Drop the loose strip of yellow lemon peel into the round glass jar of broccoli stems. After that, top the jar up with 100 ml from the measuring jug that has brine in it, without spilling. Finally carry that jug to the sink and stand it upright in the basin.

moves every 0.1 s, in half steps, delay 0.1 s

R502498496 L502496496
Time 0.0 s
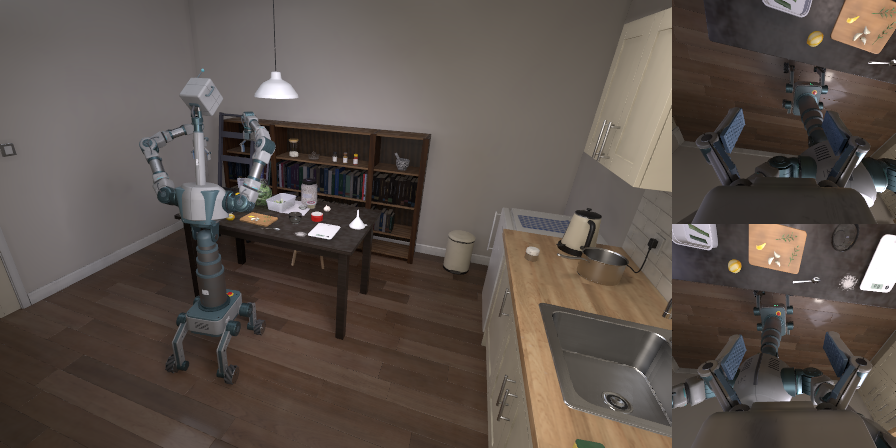C524 R366624811500600500598500480096e401601746 L279643825500600499598500481096e220614777

B501502496
B502506486
B504511473
L496500500 B506516460
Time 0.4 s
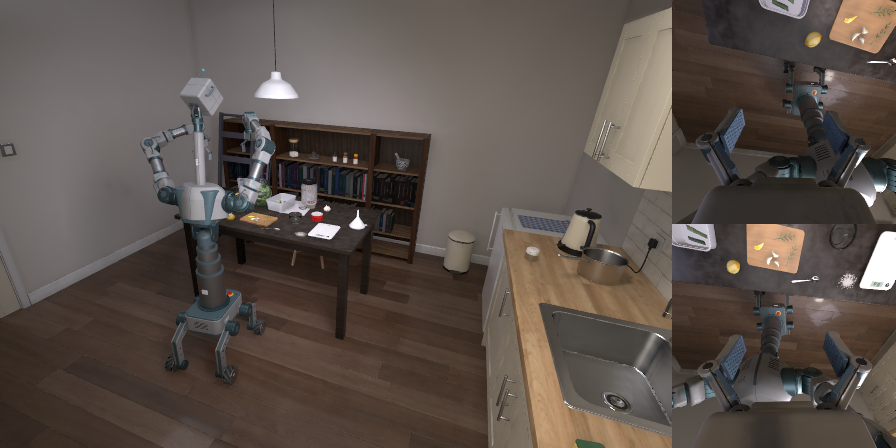C524 R369624810500600500597500478096e401601745 L282642826500600499598500478096e220613779

B508521448
B509525439
L494498500 B511528431
R494496500 B512529427
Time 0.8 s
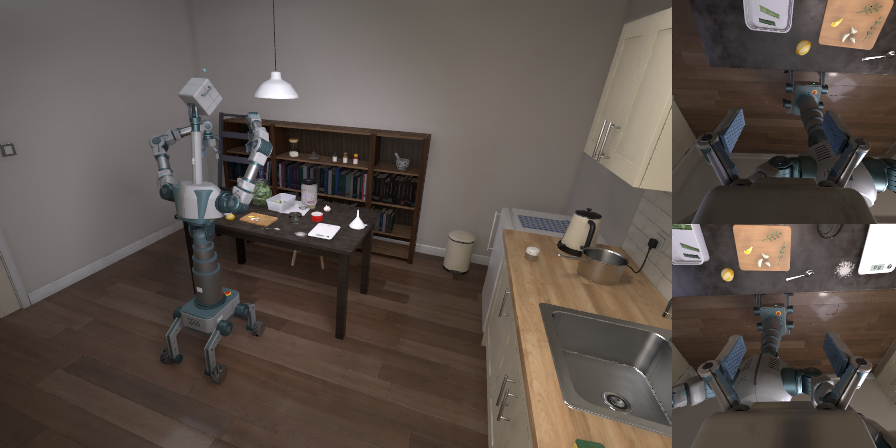C524 R376624805500600500592500462096e397601737 L292642836500600499593500463096e224614798

B512529426
B512528426
B512527429
B510526435
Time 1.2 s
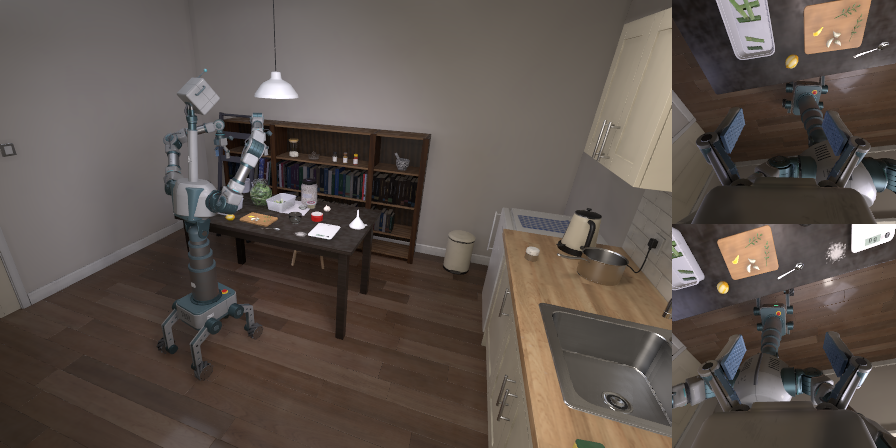C524 R385624797500600500580500440096e389601723 L312643847500600499581500441096e238614830

B509523444
B507518454
B505513466
B503508480
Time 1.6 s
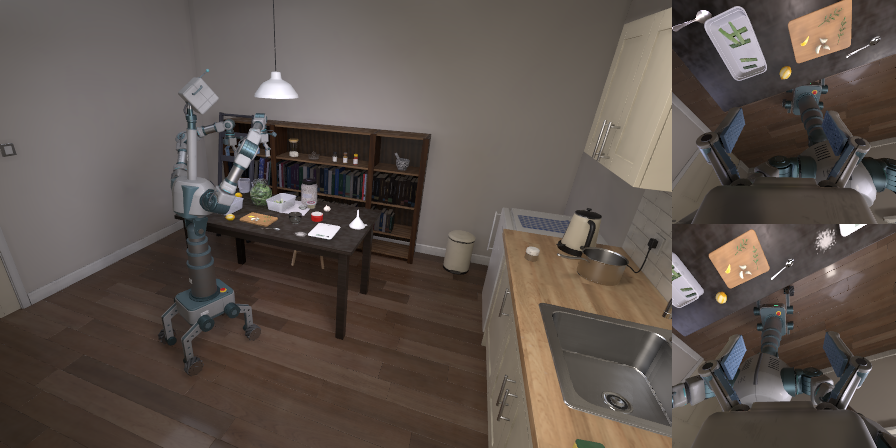C524 R389624792500600500572500430096e384601718 L323643851500600499572500431096e247613842

hold
hold
hold
hold
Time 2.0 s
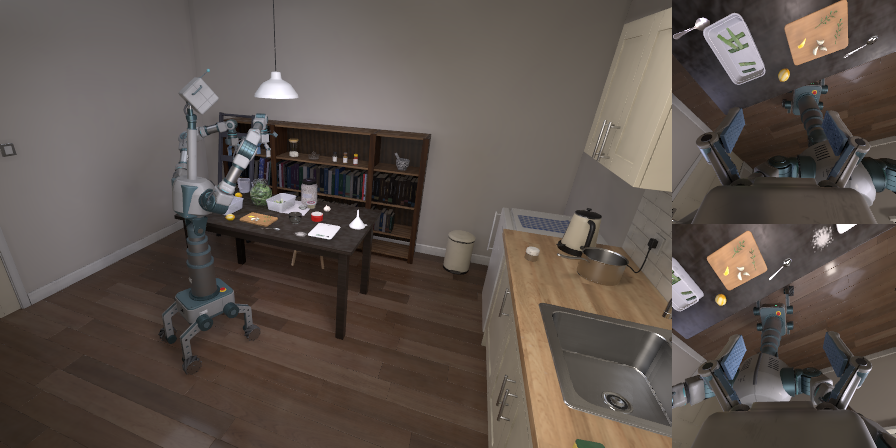C524 R390624790500600500570500429096e382601717 L326642851500600499571500429096e250613845

hold
hold
hold
hold
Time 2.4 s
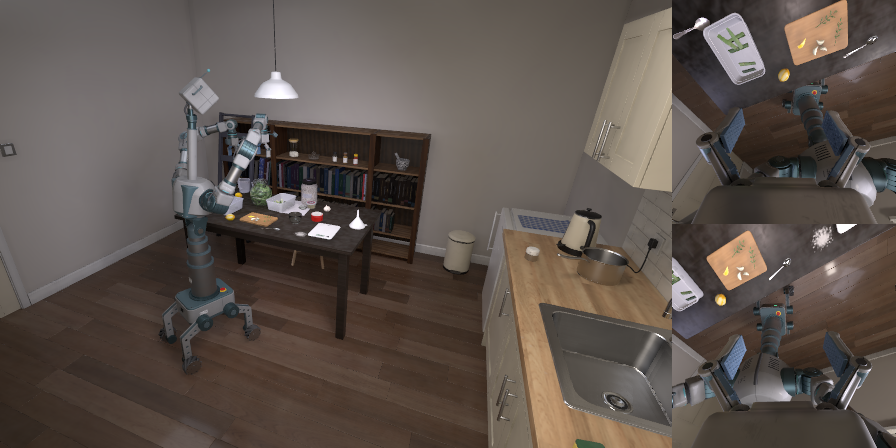C524 R390624791500600500570500429096e382601717 L325643851500600499571500429096e250614845

hold
hold
L502508496500498500500
L506520496500494500460
L510540497500488500500
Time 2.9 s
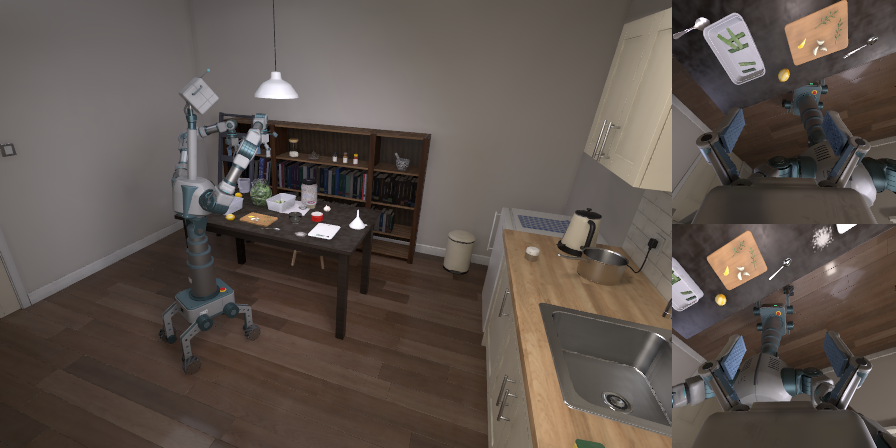C524 R390624791500600500570500429096e382601717 L326643851500600499571500430096e250614846

L516558495500482500500e508526525
L521576494500476500500e512530529
L525588494500472500500e512526523
L525594494502472498500e516524521
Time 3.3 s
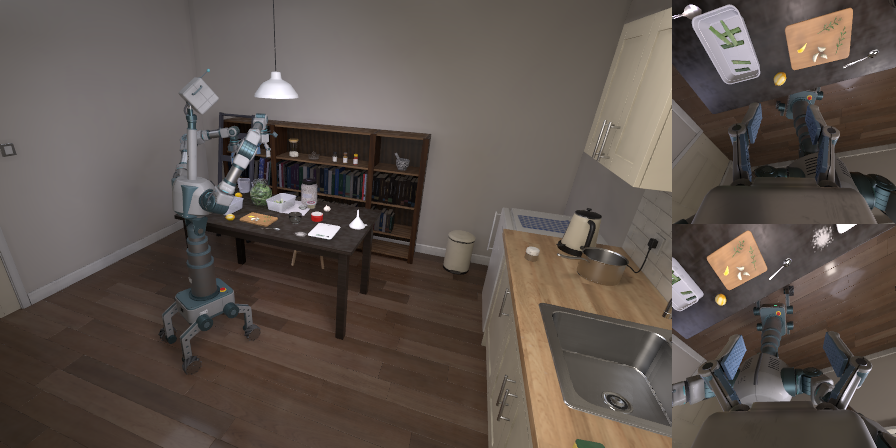C524 R390624791500600500570500429096e382600717 L329656851499600499580500439056e251618850

L525596494502472498500e522536530
L525594492500472498500e526538530
L527596494500472500500e530530522
L527594494500472500500e533522517
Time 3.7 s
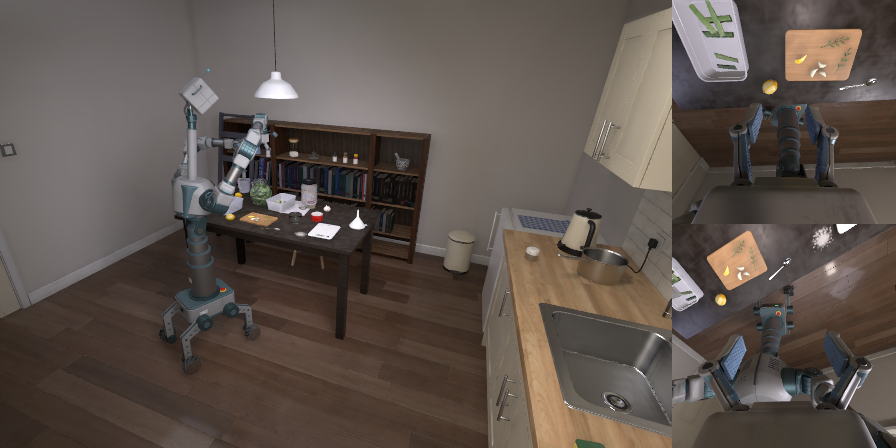C524 R390624791500600500570500429096e382601717 L335680850500600500592500460056e256626856

L527596492500472498500e535522515
L525594494500472498500e537522513
L525594494500472498500
L525594494500472498500e545542519
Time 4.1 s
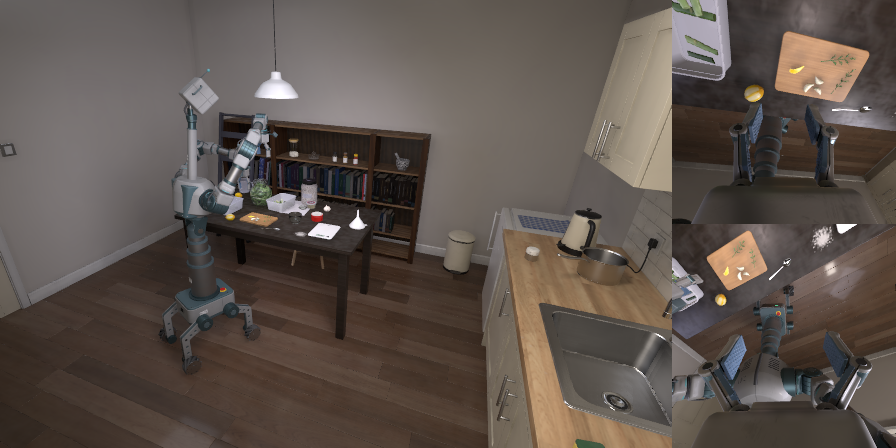C524 R390624790500600500570500429096e382600717 L340699849499600500598501478056e262629858

L525594494502470498500e544554523
L526594496502470498500e549550518
L524592496500472498500e547554516
L522582496500476498500e541558515
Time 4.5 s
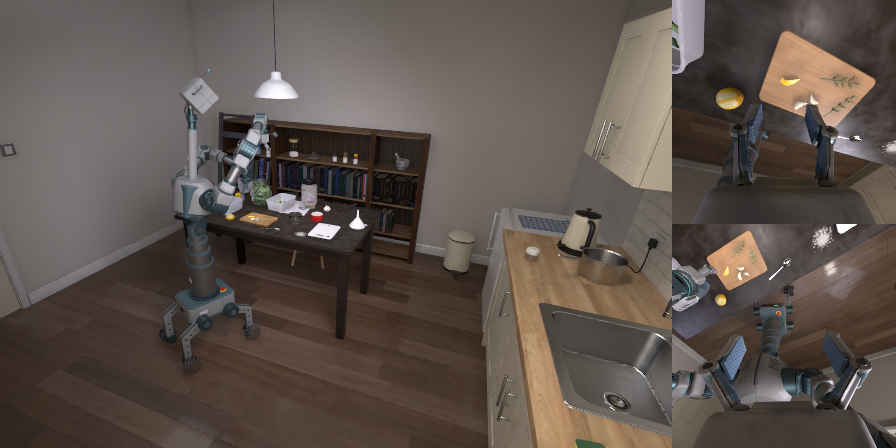C524 R390624791500600500570500429096e382600717 L345721848499600500600501500056e271638862

L518568495500480498500e535550511
L512544497500486498500
L506526498502492500500
L502510498502496500500
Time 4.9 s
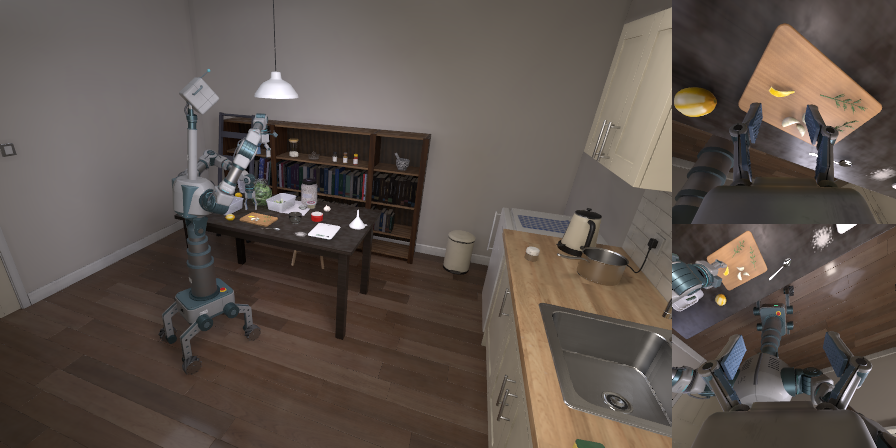C524 R390624791500600500570500429096e382600717 L349736848500600500599500515056e278648864

hold
hold
hold
hold
hold
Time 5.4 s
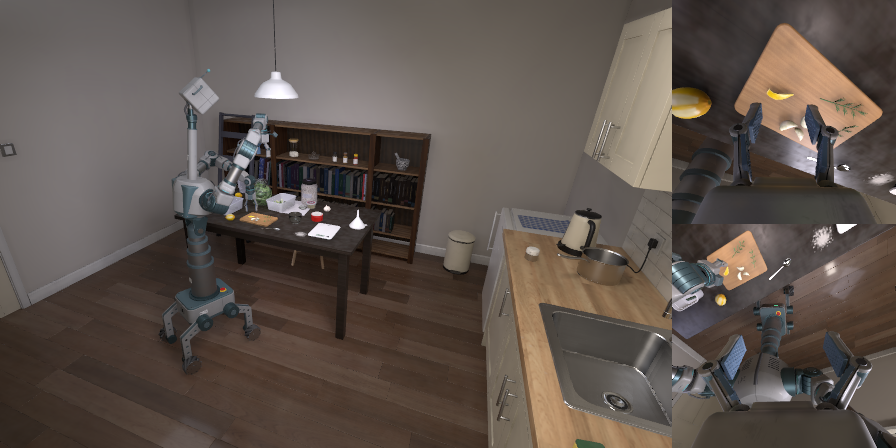C524 R390624790500600500570500429096e382600717 L350738848500600500599500517056e279648864

L498494496
hold
hold
hold
L496508500500502500500
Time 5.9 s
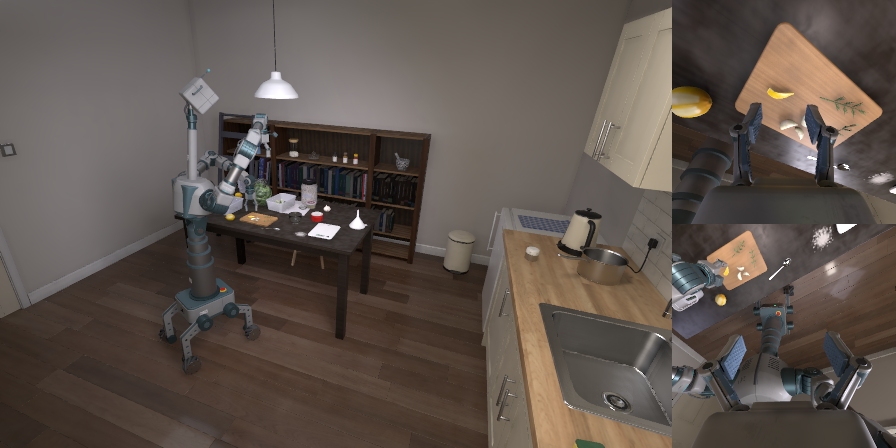C524 R390624790500600500570500429096e382600717 L350737847500600500599500517056e279648864

L494522502500506500500
L492538501500508498500
L492544503500508498500e501538510
L494542502498506500500e501546512
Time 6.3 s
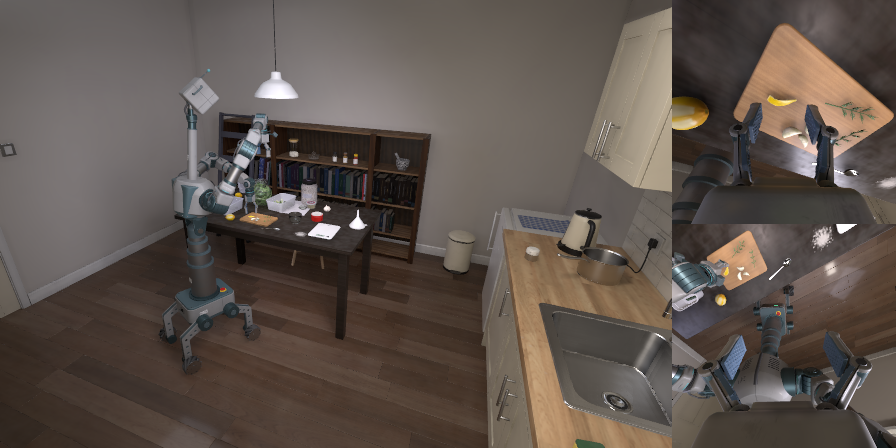C524 R390624790500600500570500429096e382600717 L348744848500600500599500513056e279651865

L498530500e501540508
L498518498e508524503
L498510498
hold
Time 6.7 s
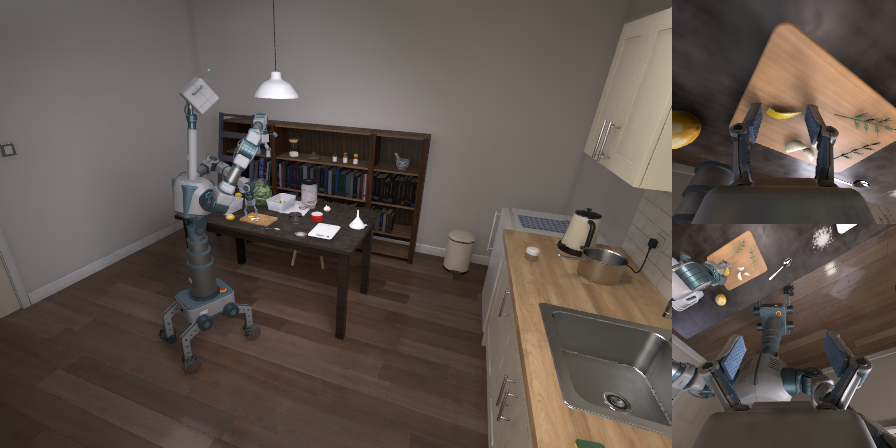C524 R390624790500600500570500429096e382600717 L348750848500600499599500511056e279658866

L498502500
hold
hold
L500498500
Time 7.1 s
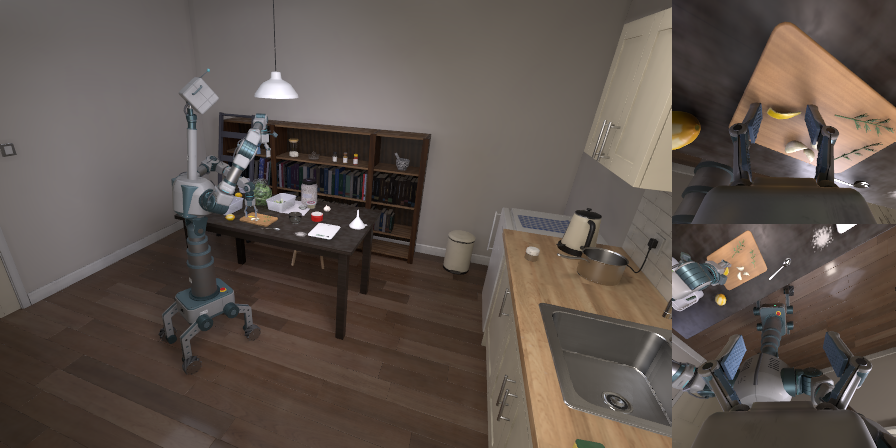C524 R390624790500600500570500429096e382600717 L348750848500600499599500511056e279658866

L500496500502500498486
hold
hold
L498500498
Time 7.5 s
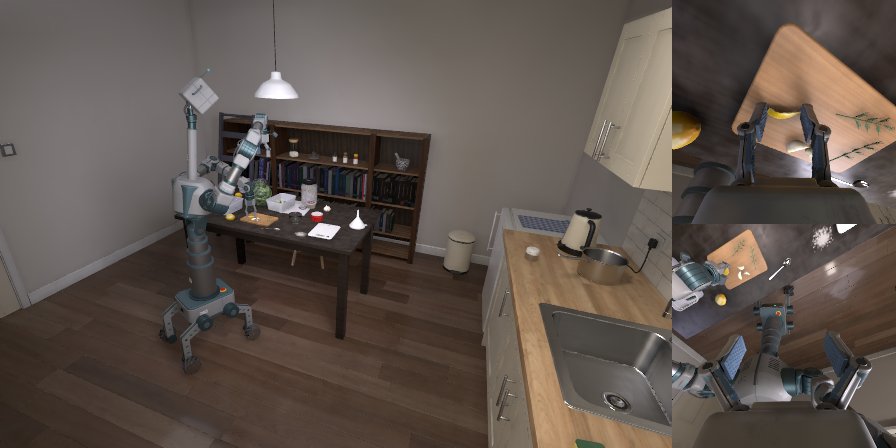C524 R390624790500600500570500429096e382600717 L348750848500600500599500511044e279658866

L498500498500500500497
hold
hold
L498490498500500500496
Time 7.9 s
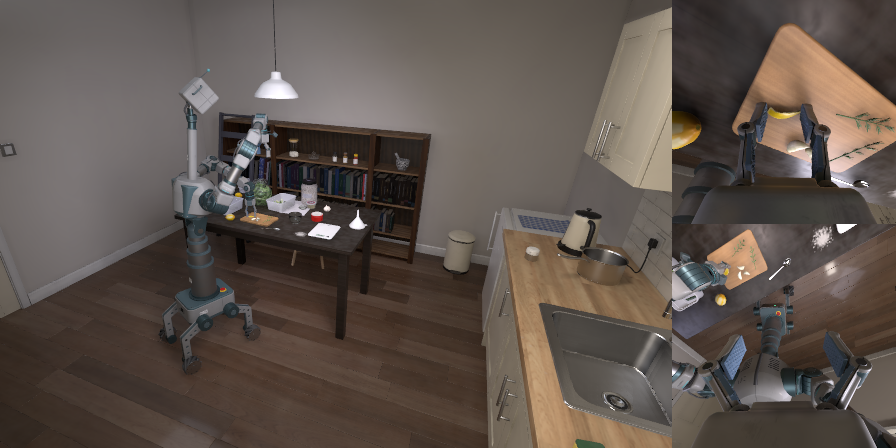C524 R390624790500600500570500429096e382600717 L348750848500600500599500510043e279658866

L498478498500500500509
L500456498
L500436498
L500422506502502500500e484464495
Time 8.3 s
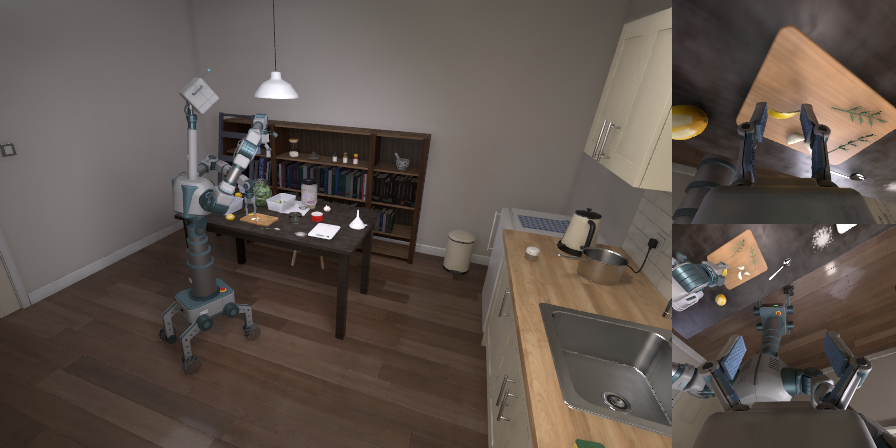C524 R390624791500600500570500429096e382600717 L348744848500600500599500510043e278656866

L498416520504506498500e483460493
L501418536508510499500
L504422552512514499500
L505428567514518497500
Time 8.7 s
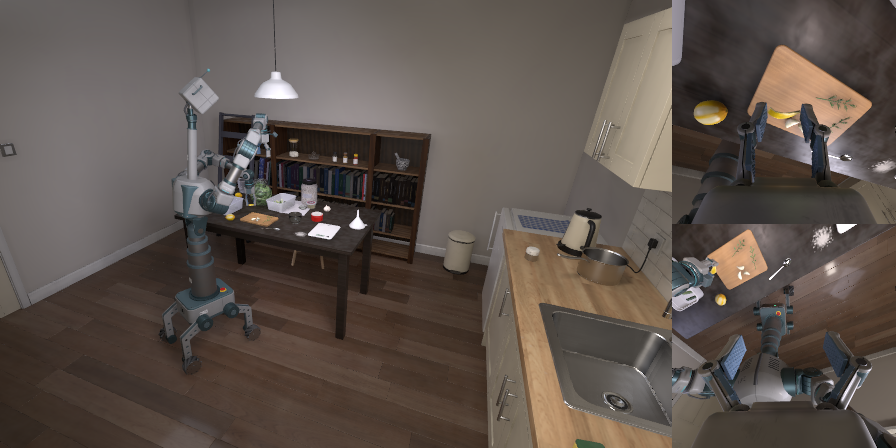C524 R390624790500600500570500429096e382600717 L349727854502600504600498505043e273648865

L504432579516522497500
L504436583518524497500
L502438584520522496500e486484495
L500440584520522496500e486484495
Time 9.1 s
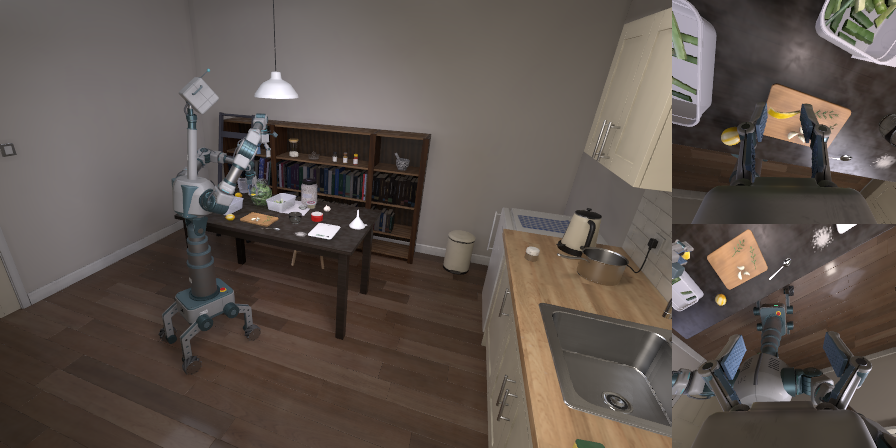C524 R390624790500600500570500429096e382600717 L350713872506599515599496488043e268644865

L500440584518522495500
L501444586518522495500
L499452588518522495500
L501460592520522496500
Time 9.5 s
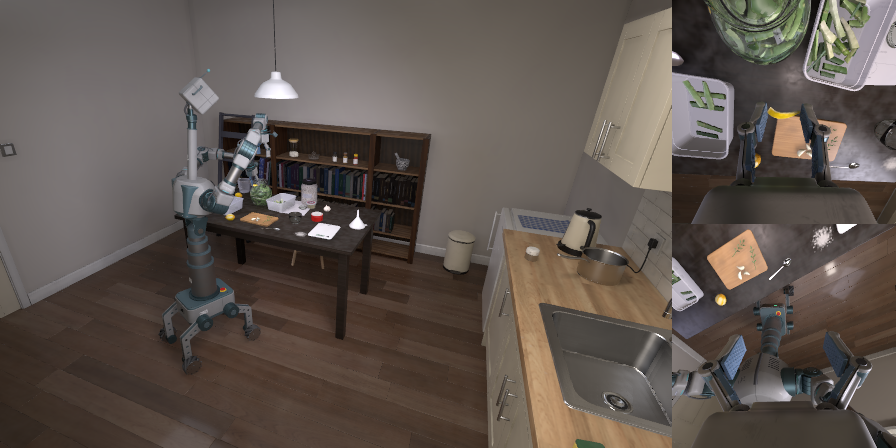C524 R390624790500600500570500429096e382600717 L350701891513596526595495471043e264642864

L503472594520522496500
L505484597518522495500e512514505
L507490599518522495500e520516506
L507492587516520495500
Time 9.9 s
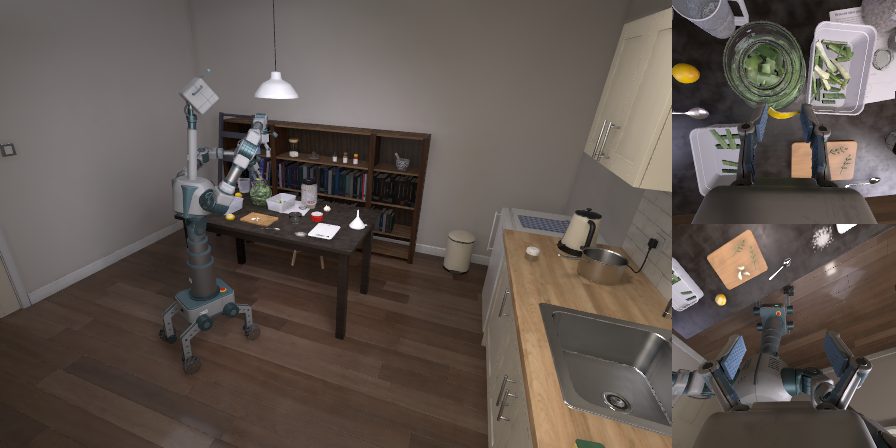C524 R390624791500600500570500429096e382601717 L351696912521591535589497455043e263644865

L505494571514516497500
L504496548512510497500
L504498528508506497500
L503496510504504498500
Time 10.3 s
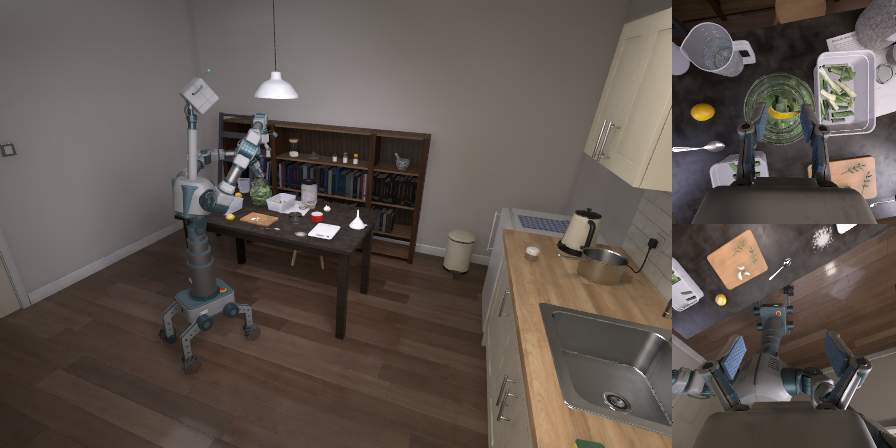C524 R390624791500600500570500429096e382600717 L352696928528587541584499445043e266648866

L500496500
hold
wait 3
L502496494
hold
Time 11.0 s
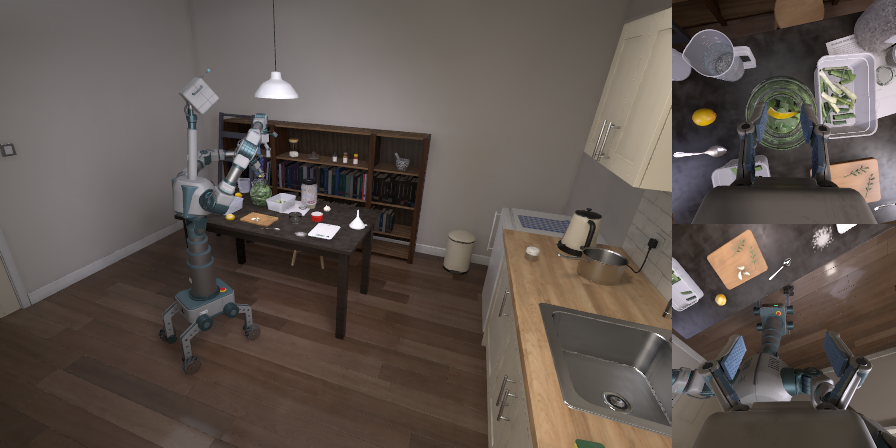C524 R390624791500600500570500429096e382600717 L352696928528587541583500444043e266648866

hold
hold
L498502496
L494508494
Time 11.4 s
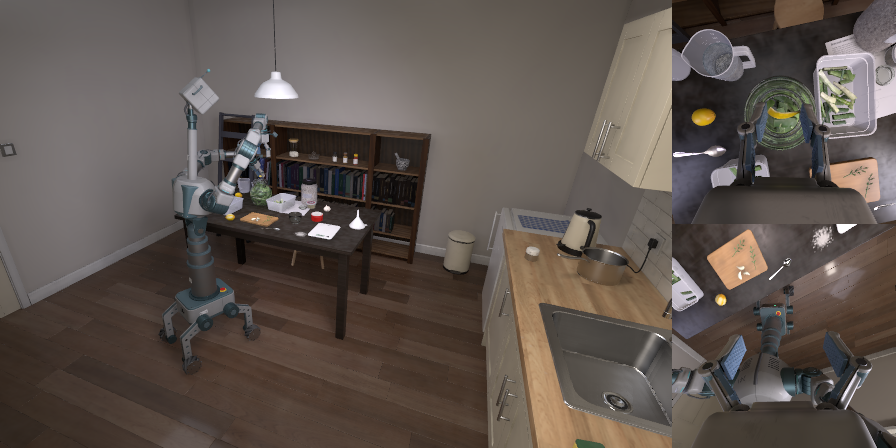C524 R390624791500600500570500429096e382600717 L353696928528587541583500444043e267648866

L492514493
L492518493
L492516493
L494510496
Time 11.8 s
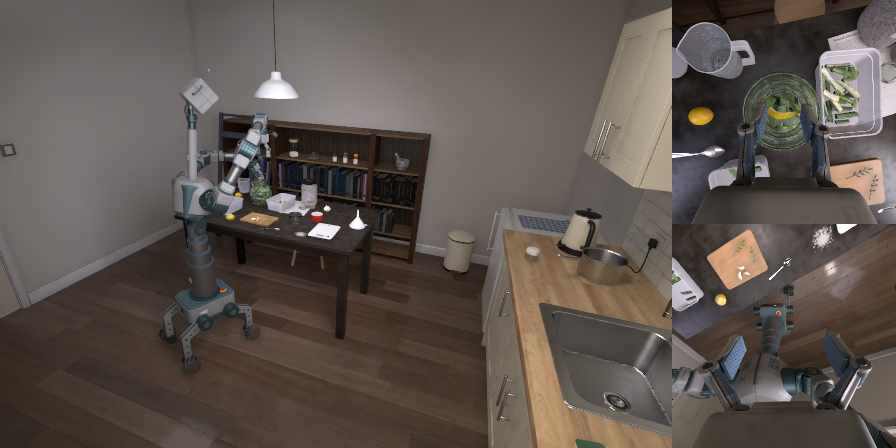C524 R390624791500600500570500429096e382600717 L351700927528587541583500444043e265649867

L496504494
L498498494500500500514
hold
L500496498
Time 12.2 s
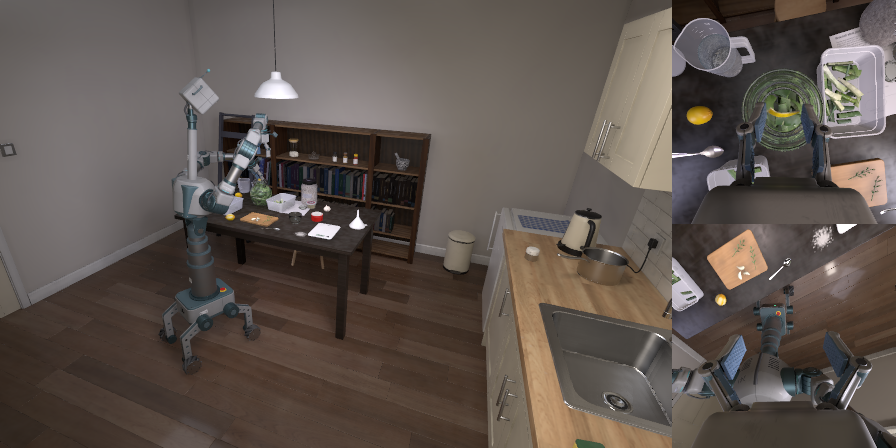C524 R390624791500600500570500429096e382600717 L351701927528587541583500444051e263650867

hold
hold
hold
hold
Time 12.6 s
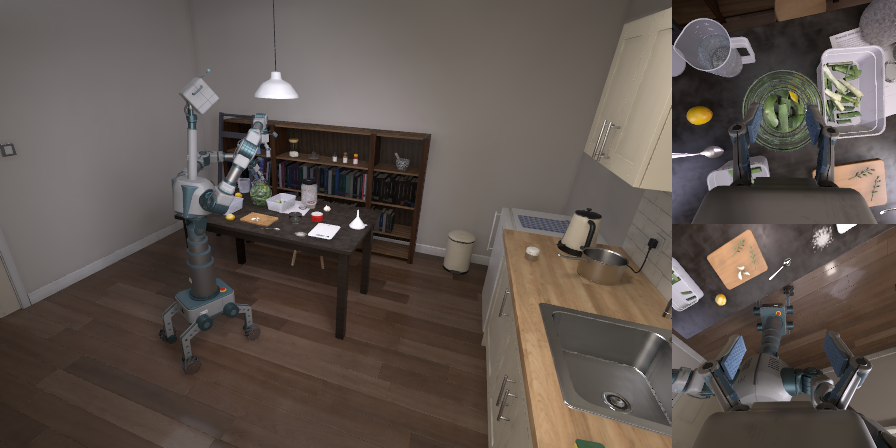C524 R390624791500600500570500429096e382600717 L351701927528587541583500444057e264650867

hold
hold
L498486496
L498472496
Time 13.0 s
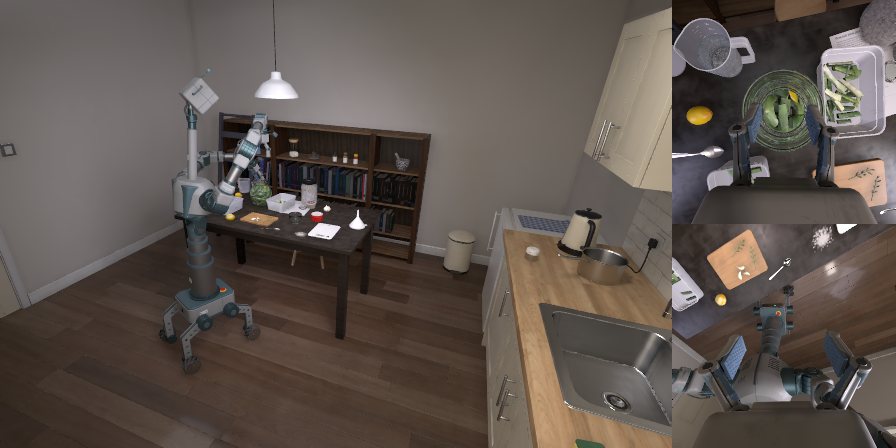C524 R390624791500600500570500429096e382600717 L351701927528587541583500444057e264650867

L492458495500504500500e502486496
L486448493502508500500e490484495
L473444492504514498500e470484496
L461448491504522496500
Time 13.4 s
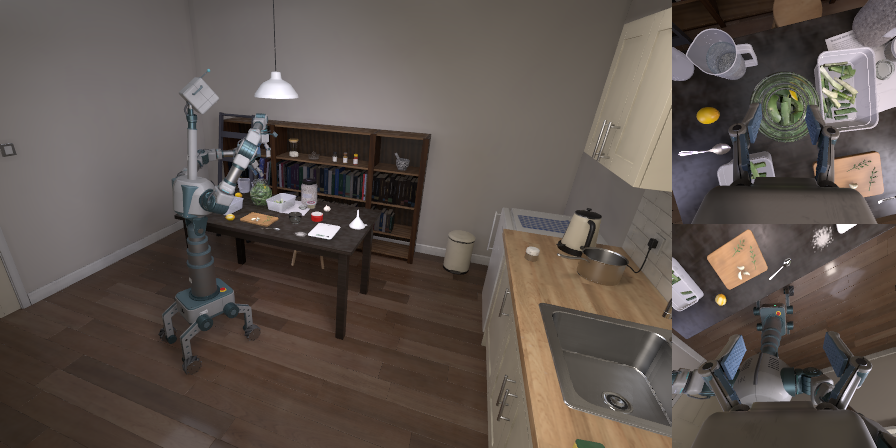C524 R390624791500600500570500429096e382600717 L349692926530586541581500441057e262647866

L449456488504528494500
L441466487504532494500
L439472487504534494500
L439472485504534494500
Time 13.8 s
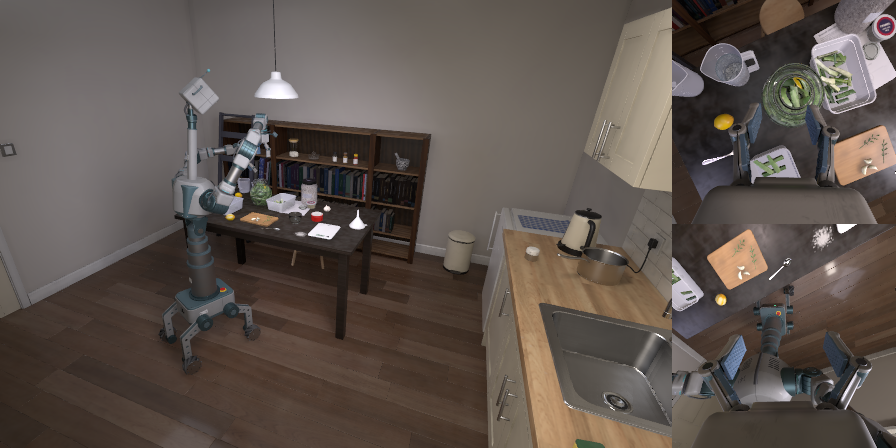C524 R390624791500600500570500429096e382601717 L337684925542583536566499425057e247647866

L439472485504534494500
L441472485504534494500
L449474488504530496500
L457478489502524496500
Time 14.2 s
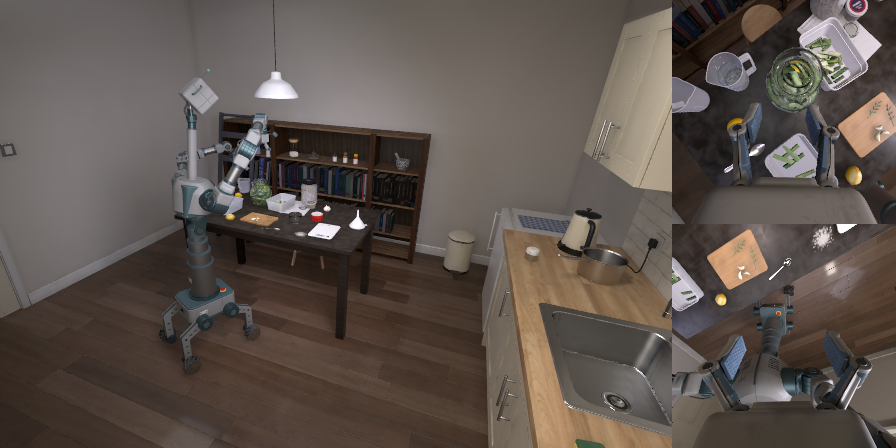C524 R389624791500600500570500429096e382601717 L324679922554580527545500411057e231653864

L471484490502518498500
L481490492502512500500
R500498496
hold
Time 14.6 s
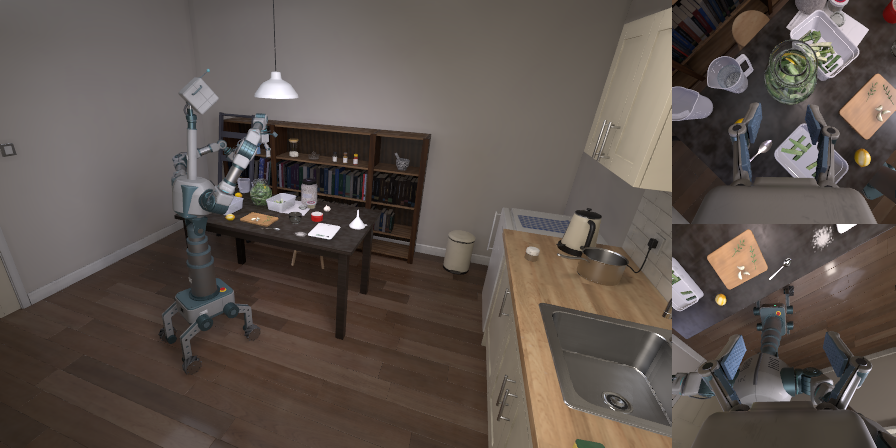C524 R390624791500600500570500429096e382601717 L318677921558579522534501406057e226656862

L500496496
hold
hold
B497503499
B491507496
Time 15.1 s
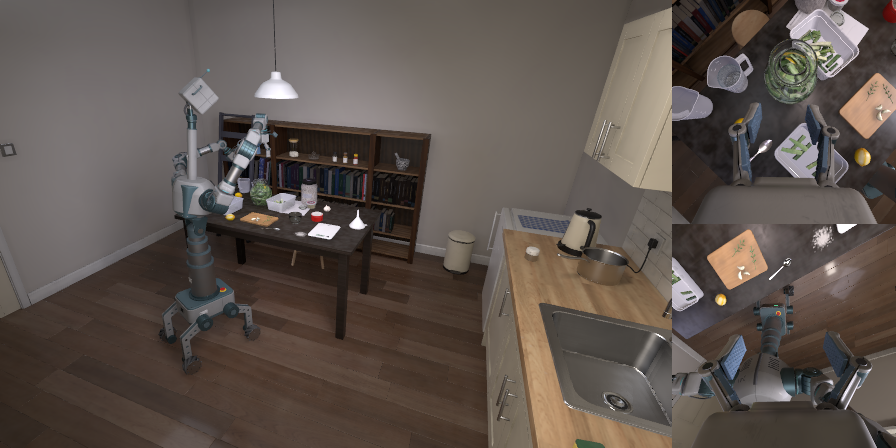C524 R390624791500600500570500429096e382601717 L318677921557579521534501406057e225656862

L496496498500500498500 B484513494
L492494497 B478518492
B473523489
B467527487
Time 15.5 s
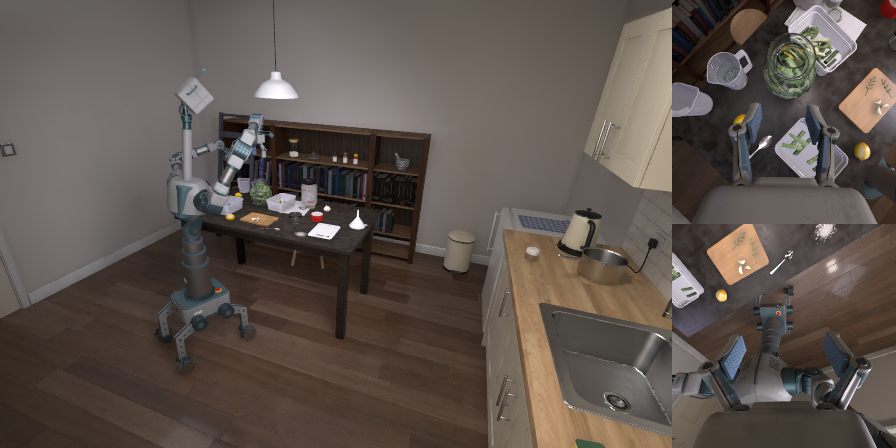C524 R380624786500600500568500427096e369600714 L312676919558579520532501405057e216656863

B462531485
B457535483
B453538482
B451540481
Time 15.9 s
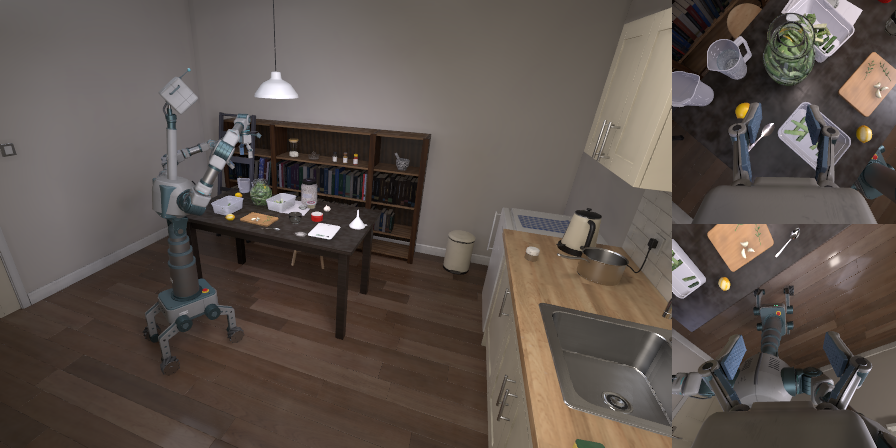C524 R362624781500600500565500424096e352601710 L299676916559579518528500404057e204656864

L496498500 B449542480
B447544479
B445545478
B445545478
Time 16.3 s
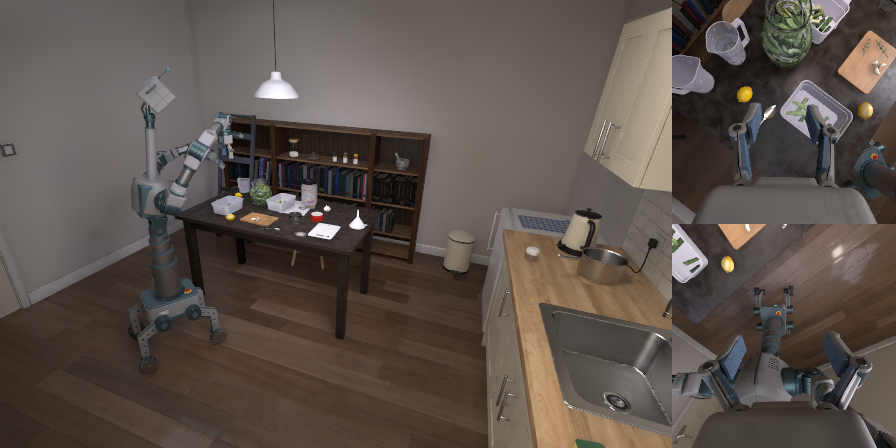C524 R335624774500600500560500420096e322601703 L281676913560579514522500402057e184656866

B445545479
B447544479
B449542480
B452540481
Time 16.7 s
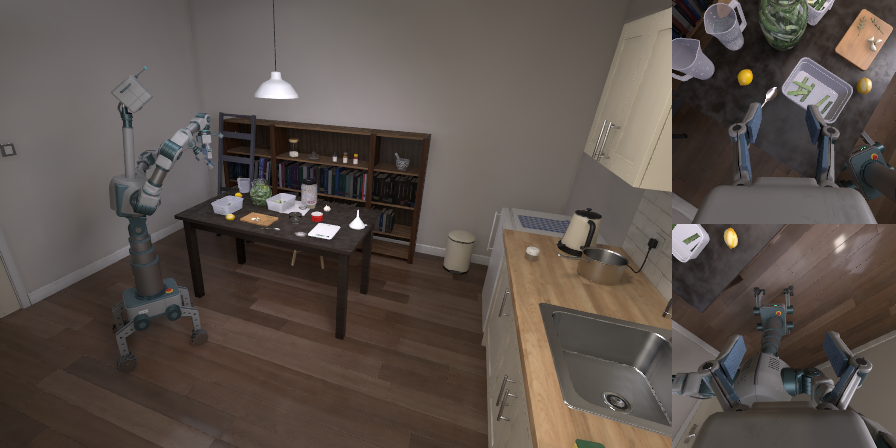C524 R306624769500600500555500416096e289601699 L262676911561579510515500401057e162656870

B456537483
B459533484
B463529486
B469525488
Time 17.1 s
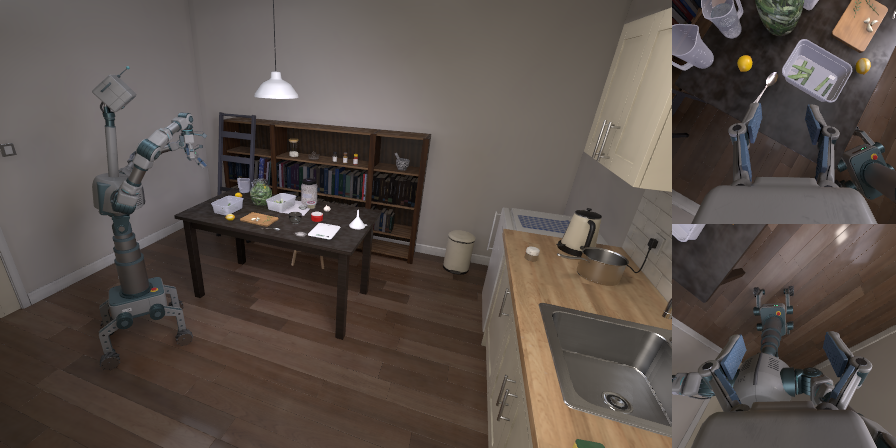C524 R283624766500600500551500414096e262601697 L246677910562579507510500401057e144656875

B475521490
B480516492
B486511494
B493506497
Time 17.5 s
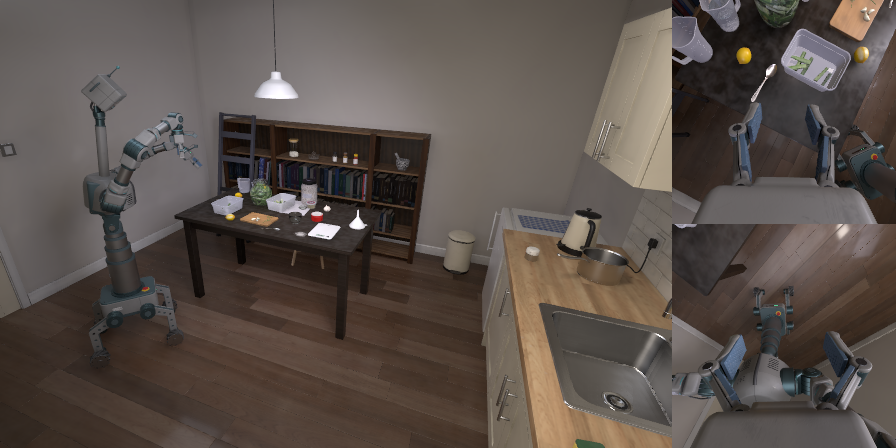C524 R271624765500600500548500412096e246601695 L238677910562579505507500400057e134656878

B498503498
B499506497
B498513493
B497521487
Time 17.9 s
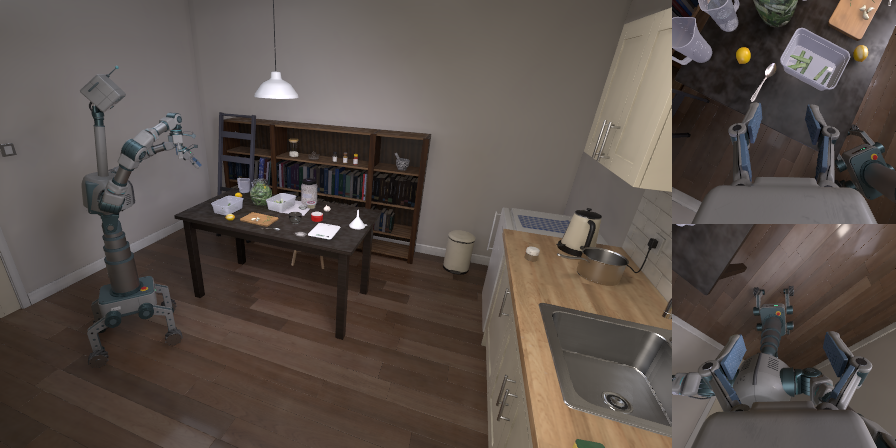C524 R271624764500600500547500412096e242601696 L239676910561579505506501400057e132656879

B496528483
B494534480
B493540476
B493545472
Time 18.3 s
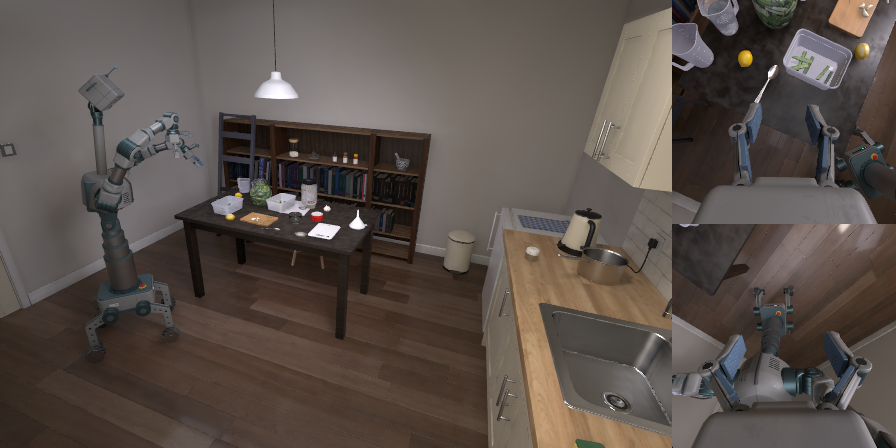C524 R263624768500600500542500409096e233600702 L239676916562579501501501400057e132656890

B493550469
B492555466
L498498500 B491559463
B491563460
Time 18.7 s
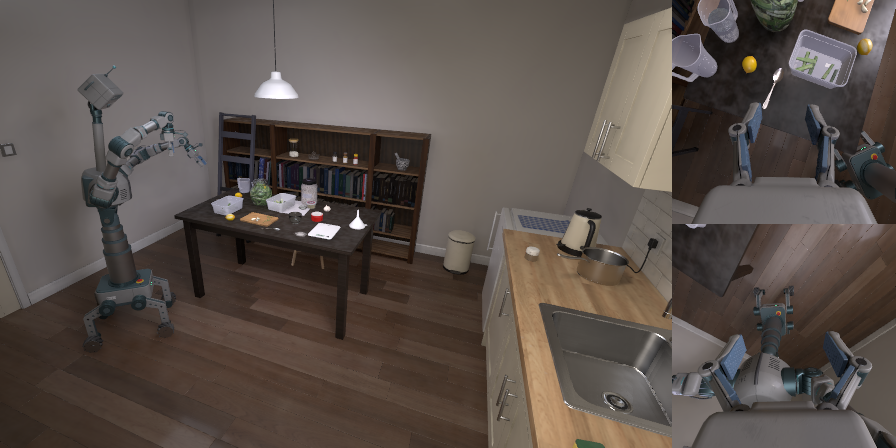C524 R250624778500600500532500405096e211601716 L243676927561579494490501400057e133656915

B490567459
B490569458
B490570457
B490572456
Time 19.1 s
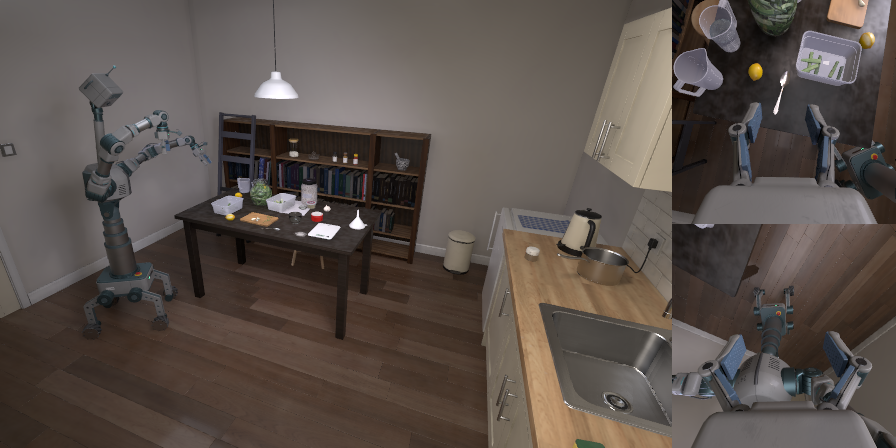C524 R238624789500600500521500402096e196601729 L248676938560579487479500402057e137656934

B490572456
B490571456
B490570457
B490569458
